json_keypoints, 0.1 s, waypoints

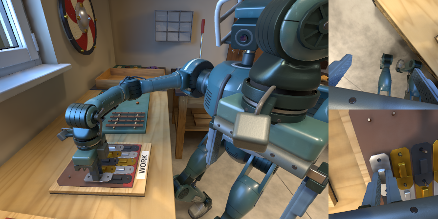R 572 -96 42, 0 0 -100, -60 -80 0, 11. L 415 243 250, 0 0 -100, 0 -100 0, 110. Base. Camera 613 307 455, -52 -72 -46, -82 58 2
{"right": {"points": [572.0, -96.5, 161.9, 580.7, -83.7, 41.9, 562.4, -108.4, 41.9]}, "left": {"points": [414.7, 243.1, 370.3, 414.8, 178.0, 250.3, 414.7, 308.0, 250.2]}, "base": [0.0, 0.0, 0.000]}

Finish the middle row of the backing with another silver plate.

{"right": {"points": [572.0, -96.6, 154.7, 577.6, -88.0, 34.8, 565.8, -104.1, 34.7]}, "left": {"points": [414.7, 243.0, 370.3, 414.8, 177.9, 250.4, 414.7, 307.9, 250.2]}, "base": [-0.5, -0.5, -0.001]}
